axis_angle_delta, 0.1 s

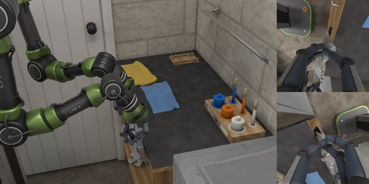R 433 -238 892, -2 0 -100, -97 25 2, 0, tips 0 3 142, 12 15 144, -12 -2 145. L 430 -56 893, -2 0 -100, 100 7 -2, 0, tips 0 8 142, 12 -3 146, -12 -5 144. Base. Camera 277 -1118 1649, 17 83 -53, 97 -22 -5

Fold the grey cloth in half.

right thumb: 0.0 1.9 -1.3; index: 0.0 -1.1 -0.4; middle: 0.0 -1.9 -1.1
left position: 0.0 0.0 0.0; thumb: 0.0 -1.8 -0.9; index: 0.0 2.0 -1.1; middle: 0.0 1.4 -0.7
base: 0.0 0.0 0.0
